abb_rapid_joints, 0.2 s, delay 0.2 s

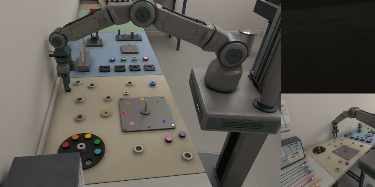R joints 1 65 2 52 -2 63 -10, 748 -6 886, 0 0 -100, 17 -98 0, 36. Torso joints 555. Base. Camera 415 879 1490, 0 -81 -58, -100 -3 5
MoveAbsJ [1.4,64.5,1.8,52.4,-1.5,63.0,-9.9], vmax, fine, tool0;
g_MoveTo 36.5;
Set_torso [554.8];
Set_base [0.0,0.0,0.0];

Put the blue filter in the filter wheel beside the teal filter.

MoveAbsJ [1.4,65.8,1.8,52.4,-1.6,61.8,-9.9], vmax, fine, tool0;
